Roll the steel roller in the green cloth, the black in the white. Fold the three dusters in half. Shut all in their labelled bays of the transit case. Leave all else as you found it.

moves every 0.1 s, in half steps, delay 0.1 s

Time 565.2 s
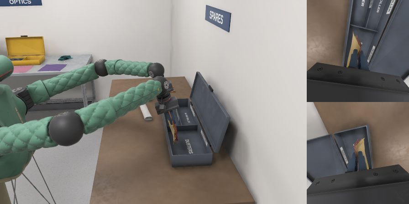C525 R524667546531595502405531493005e420615449 L520667600531595501595469506006e408634683

B525500501
B525500501
B525500500
B523500500
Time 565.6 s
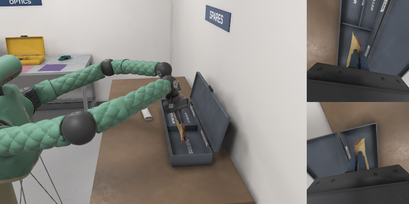C525 R534667547531595502405531493005e431615450 L531667601531595501595469506006e419634684

B521500500
B519500500
B517500500
B514500500
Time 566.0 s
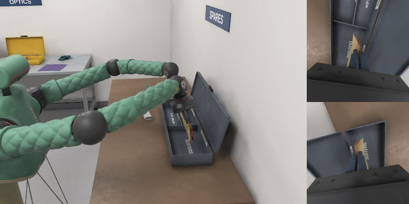C525 R543667547531595502405531493005e440615450 L539667602531595501595469506006e428634685

B512500500
B509500500
B506500500
B504500500
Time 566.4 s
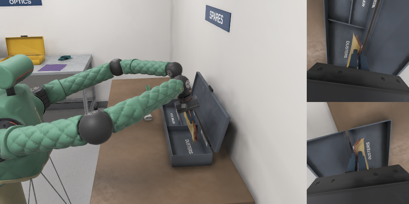C525 R547667547531595502405531493005e445615450 L544667602531595501595469506006e433634685

hold
hold
hold
hold
